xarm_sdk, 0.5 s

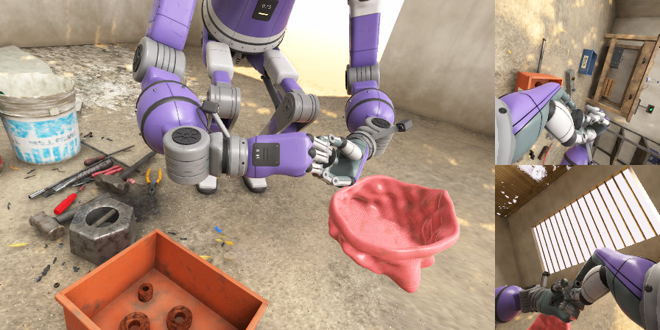R 522 -2 441, -33 89 -30, 72 45 53, 2, tips 15 35 124, 16 59 125, 7 46 63, -10 43 56. L 519 6 435, 12 -91 39, -66 22 72, 21, tips 15 -21 124, 16 -72 125, 7 -43 69, -10 -41 63. Camera 881 -257 652, -80 29 -52, 24 96 16
right.set_servo_cartesian([522.3, -1.8, 441.4, 119.7, -52.4, 176.2])
right.set_gripper_position(15)
right.move_thumb(14.8, 35.4, 123.9)
right.move_index(15.8, 58.5, 125.2)
right.move_middle(6.8, 45.6, 63.0)
right.move_ring(-9.9, 43.1, 55.7)
left.set_servo_cartesian([518.9, 5.7, 435.3, 61.6, -35.0, 25.0])
left.set_gripper_position(184)
left.move_thumb(14.7, -21.4, 124.4)
left.move_index(15.6, -71.6, 125.1)
left.move_middle(6.8, -42.7, 69.3)
left.move_ring(-9.8, -40.7, 63.0)

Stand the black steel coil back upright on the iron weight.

right.set_servo_cartesian([522.3, -1.7, 441.4, 119.7, -52.4, 176.2])
right.set_gripper_position(0)
right.move_thumb(16.2, 48.2, 119.8)
right.move_index(17.9, 45.3, 120.5)
right.move_middle(6.8, 45.2, 63.2)
right.move_ring(-9.8, 42.8, 56.0)
left.set_servo_cartesian([514.9, 24.3, 425.0, 61.6, -35.0, 25.0])
left.set_gripper_position(304)
left.move_thumb(14.5, -12.2, 124.2)
left.move_index(14.7, -81.1, 125.1)
left.move_middle(6.0, -43.3, 74.4)
left.move_ring(-9.8, -40.2, 65.4)
